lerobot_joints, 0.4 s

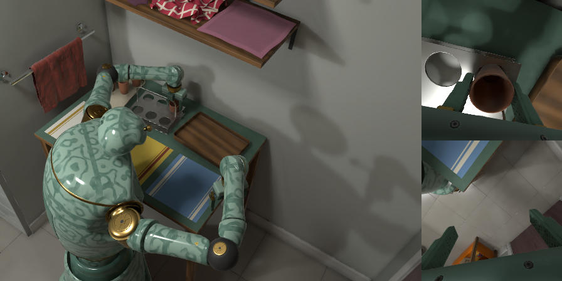R joints 123 47 -93 113 146 -116 14, 468 -201 216, 0 1 -100, 100 1 0, 110. L joints 80 75 -68 96 113 -106 96, 501 476 67, 6 6 -100, 67 -74 -1, 55. Torso joints 216. Base. Camera 23 -884 1455, 30 59 -75, 92 -37 8
{"right_j1.pos": 123.5, "right_j2.pos": 47.4, "right_j3.pos": -93.4, "right_j4.pos": 112.9, "right_j5.pos": 145.5, "right_j6.pos": -116.3, "right_j7.pos": 14.3, "right_grip.pos": 100, "left_j1.pos": 80.3, "left_j2.pos": 75.0, "left_j3.pos": -68.4, "left_j4.pos": 96.3, "left_j5.pos": 113.1, "left_j6.pos": -106.0, "left_j7.pos": 95.9, "left_grip.pos": 50, "t1.pos": 216.5, "forward.pos": 0.0, "left.pos": 0.0, "turn_left.pos": 0.0}

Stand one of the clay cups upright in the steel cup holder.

{"right_j1.pos": 123.5, "right_j2.pos": 47.4, "right_j3.pos": -93.4, "right_j4.pos": 112.9, "right_j5.pos": 145.6, "right_j6.pos": -116.4, "right_j7.pos": 14.3, "right_grip.pos": 100, "left_j1.pos": 80.2, "left_j2.pos": 74.9, "left_j3.pos": -68.4, "left_j4.pos": 96.1, "left_j5.pos": 113.0, "left_j6.pos": -105.9, "left_j7.pos": 95.8, "left_grip.pos": 59, "t1.pos": 216.5, "forward.pos": 0.0, "left.pos": -0.1, "turn_left.pos": 0.0}
